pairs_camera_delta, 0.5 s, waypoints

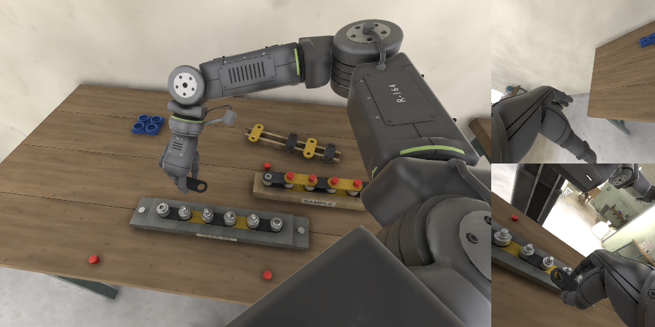R -120 41 515, 0 62 78, -34 74 -58, 14, tips 13 21 104, 13 58 105, 5 38 53, -8 36 47, -18 35 43. L -566 87 207, 0 63 78, 54 66 -52, 81, tips 13 10 103, 18 -89 104, 3 -90 105, -11 -90 102, -24 -88 86. Base. Head -33 51. Camera 519, 0 -62 -78

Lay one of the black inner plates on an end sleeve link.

R: position x=-41 y=+43 z=-15 rotation rx=+0.1 ry=-7.6 rz=-9.0 grip=-14 thumb thumb_x=+1 thumb_y=+8 thumb_z=-2 index index_x=+1 index_y=-7 index_z=-2 middle middle_x=+0 middle_y=+0 middle_z=+0 ring ring_x=+0 ring_y=-1 ring_z=+1 little little_x=+0 little_y=+0 little_z=+0 | L: position x=+0 y=+0 z=+0 rotation rx=+0.0 ry=+0.1 rz=+0.0 | base forward=+0 left=+0 turn_left=+0.0
